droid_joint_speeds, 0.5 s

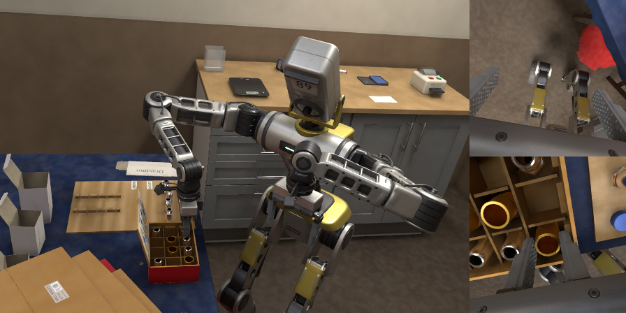R joints 99 52 -110 121 -92 76 -68, 368 -194 64, 0 0 -100, -69 -72 0, 28. L joints 111 42 -85 110 -68 102 -109, 376 147 263, 0 0 -100, 0 -100 0, 110. Torso joints 363. Base. Camera 1248 521 995, -72 -47 -50, -59 80 11

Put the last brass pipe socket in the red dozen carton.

[0.01, 0.01, 0.01, 0.01, 0.00, 0.01, 0.00, 0.61, 0.00, 0.00, 0.00, 0.00, 0.00, 0.00, 0.00, 0.00, 0.000, 0.000, 0.000, 0.000]
